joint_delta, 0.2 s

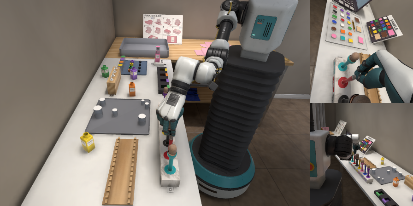R joints 57 -6 50 -7 -68 5, 715 -167 167, 1 0 -100, 100 -1 1, 0, tips 16 43 124, 24 51 125, 6 53 125, -10 42 56, -21 41 51. Torso joints 374. Base. Camera 1169 5 620, -72 -39 -57, -49 87 3

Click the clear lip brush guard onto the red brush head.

R503499502499488499500t501517492i497492497m499492495r500500500l500500500 B500500500
